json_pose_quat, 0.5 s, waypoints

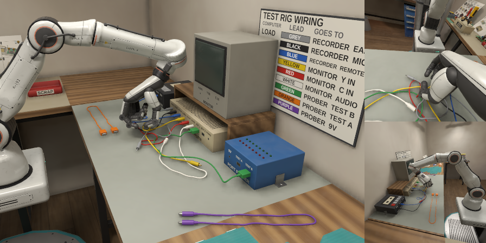R 522 -120 47, -7 -32 -94, -89 46 -8, 6, tips 24 47 155, 25 86 157, 9 62 105, -14 57 93, -30 56 85. Base. Camera 223 -1093 519, 39 83 -40, 90 -43 0
{"arm": {"position": [0.522, -0.120, 0.047], "rotation": [0.116, 0.507, -0.846, 0.119], "gripper": 0.006, "thumb": [0.024, 0.047, 0.155], "index": [0.025, 0.086, 0.157], "middle": [0.009, 0.062, 0.105], "ring": [-0.014, 0.057, 0.093], "little": [-0.030, 0.056, 0.085]}, "base": [0.000, 0.000, 0.000]}

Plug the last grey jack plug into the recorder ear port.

{"arm": {"position": [0.517, -0.127, 0.029], "rotation": [0.116, 0.481, -0.861, 0.113], "index": [0.025, 0.086, 0.156]}}
